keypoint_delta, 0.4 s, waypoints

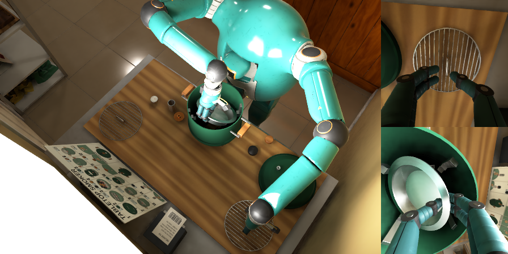R -1 1012 523, -14 98 -17, -64 -22 -74, 1, tips 0 -11 146, 12 8 147, -12 8 147. L 155 1150 150, 0 100 0, -63 0 -78, 20, tips 0 19 146, 12 -18 147, -12 -18 147. Base. Camera 2087, -6 90 42, 100 6 0

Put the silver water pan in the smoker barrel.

R500500500511503513489496487t500492499i500510500m500510500 L500500500t500500500i500500500m500500500 B500500500
